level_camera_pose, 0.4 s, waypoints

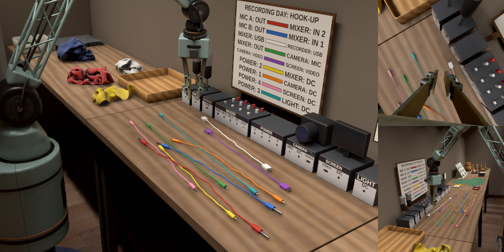R 26 552 1619, 0 100 10, 100 1 -9, 22. Base. Camera 686, 0 40 92, 100 -1 0
R507638655500600510600501491022 B500500500

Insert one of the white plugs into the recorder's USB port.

R522650657496599510592500540022
